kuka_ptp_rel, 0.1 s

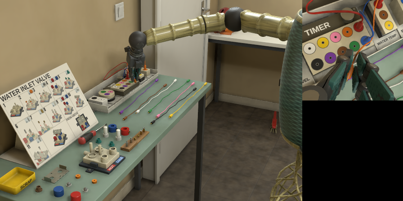R joints 87 35 82 74 67 80 86, 968 -288 95, 26 -29 -92, -69 -73 3, 11. Torso joints 690. Base. Camera -23 1583 906, 39 -82 -41, -90 -43 0

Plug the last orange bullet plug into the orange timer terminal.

PTP_REL {A1 0.64, A2 0.81, A3 -1.55, A4 1.54, A5 -4.41, A6 -2.15, A7 -0.55}
GRIP(0.1)
